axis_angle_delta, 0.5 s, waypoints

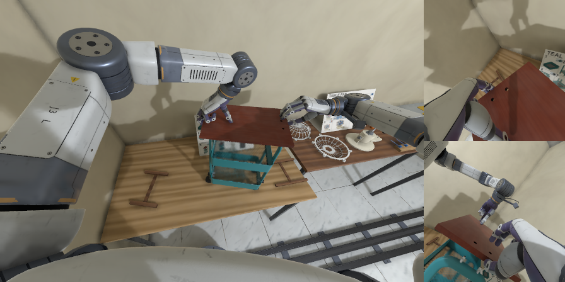R 583 -255 497, 1 69 -72, -1 72 69, 35, tips 15 22 124, 24 72 125, 6 72 125, -10 40 66, -22 39 60. L 562 26 489, 0 -17 -99, -8 -98 17, 96, tips 15 12 123, 24 -105 124, 6 -105 126, -10 -40 66, -21 -39 60. Base. Head 5 49. Camera 129 6 867, 65 5 -76, 8 -100 0

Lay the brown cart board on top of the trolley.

right position: 0.1 -0.5 0.1; rotation: 0.28 -0.24 0.93 1.7; gripper: 2.1; thumb: 0.2 1.8 -0.4; index: 0.0 0.0 0.0; ring: 0.0 0.0 -0.1; little: 0.0 0.1 -0.1
left position: -0.4 -1.8 0.1; rotation: -0.79 -0.33 -0.51 0.8; gripper: 8.7; thumb: 0.0 0.0 0.1; index: 0.0 1.3 0.3; middle: 0.1 1.0 0.1; ring: 0.0 0.0 -0.1; little: 0.0 0.0 0.0
base: 0.0 -0.1 0.0
head: 0.1 0.0
